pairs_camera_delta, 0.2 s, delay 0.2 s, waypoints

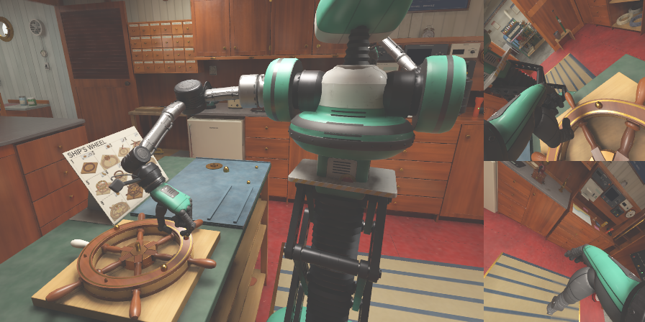R 551 -388 1314, 2 94 34, 43 -31 85, 96, tips 15 -12 123, 21 106 124, 4 106 125, -13 107 122, -28 104 102. L -171 194 748, 1 94 33, -96 -9 28, 12, tips 17 -28 107, 17 -67 108, 7 -43 74, -10 -40 65, -21 -39 59. Base. Camera 558, -2 -94 -34

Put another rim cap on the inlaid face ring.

R: position x=+0 y=+0 z=+0 rotation rx=+0.1 ry=+0.0 rz=+0.0 | L: position x=+40 y=-38 z=+103 rotation rx=+0.2 ry=+4.6 rz=+1.1 grip=+1 thumb thumb_x=+0 thumb_y=+0 thumb_z=+0 index index_x=+0 index_y=+0 index_z=+0 middle middle_x=+0 middle_y=+0 middle_z=+0 ring ring_x=+0 ring_y=+0 ring_z=+1 little little_x=+0 little_y=+0 little_z=+1 | base forward=+0 left=+0 turn_left=+0.0
